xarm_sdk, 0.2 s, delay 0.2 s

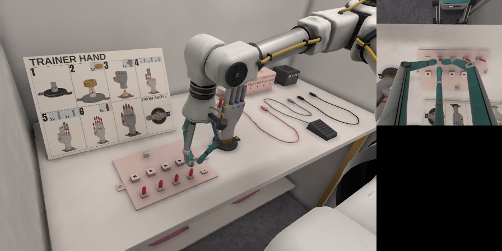R 453 -128 76, 0 -1 -100, 51 86 -1, 14, tips 0 -14 200, 12 6 199, -11 7 199. Camera 68 182 525, 67 -48 -56, -54 -84 8
arm.set_servo_cartesian([453.3, -128.0, 76.0, -179.7, 0.1, 149.3])
arm.set_gripper_position(69)
arm.move_thumb(0.0, -13.8, 199.6)
arm.move_index(11.5, 6.4, 199.1)
arm.move_middle(-11.5, 6.8, 199.4)

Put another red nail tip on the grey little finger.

arm.set_servo_cartesian([450.8, -124.8, 60.8, -180.1, 0.1, 149.3])
arm.move_index(10.9, 6.7, 199.0)
arm.move_middle(-11.5, 6.6, 199.4)
